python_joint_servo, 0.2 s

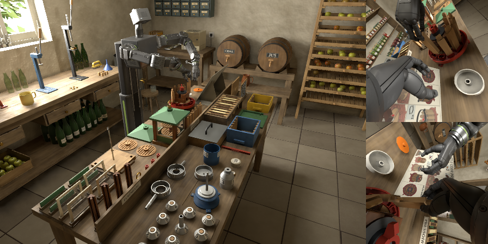R joints 86 13 -106 114 33 -62 39, 445 98 214, 45 -16 -88, 33 94 -1, 11, tips 12 27 104, 20 50 105, 5 51 105, -8 36 47, -18 35 43. L joints 99 73 -124 116 100 -32 -30, 431 245 179, 0 0 -100, -48 88 0, 47, tips 12 -9 105, 20 -68 105, 5 -69 106, -8 -34 56, -18 -33 50. Torso joints 839. Base. Camera 1334 -1715 907, -41 78 -47, 89 46 -2
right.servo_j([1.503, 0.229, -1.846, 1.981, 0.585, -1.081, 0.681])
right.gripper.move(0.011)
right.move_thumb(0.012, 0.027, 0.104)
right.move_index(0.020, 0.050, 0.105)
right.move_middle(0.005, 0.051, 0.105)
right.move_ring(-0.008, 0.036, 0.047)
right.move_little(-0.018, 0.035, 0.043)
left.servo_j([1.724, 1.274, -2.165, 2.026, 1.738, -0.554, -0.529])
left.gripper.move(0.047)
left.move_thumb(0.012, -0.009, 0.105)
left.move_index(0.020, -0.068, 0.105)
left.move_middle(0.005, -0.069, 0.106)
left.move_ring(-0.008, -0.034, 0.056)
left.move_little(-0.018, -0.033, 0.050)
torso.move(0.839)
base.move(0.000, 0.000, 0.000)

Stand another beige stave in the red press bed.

right.servo_j([1.438, 0.245, -1.890, 1.942, 0.505, -0.972, 0.631])
right.gripper.move(0.000)
right.move_thumb(0.013, 0.047, 0.096)
right.move_index(0.018, 0.039, 0.101)
right.move_middle(0.005, 0.041, 0.101)
left.servo_j([1.725, 1.276, -2.165, 2.026, 1.741, -0.555, -0.532])
left.move_thumb(0.012, -0.010, 0.105)
left.move_index(0.020, -0.069, 0.105)
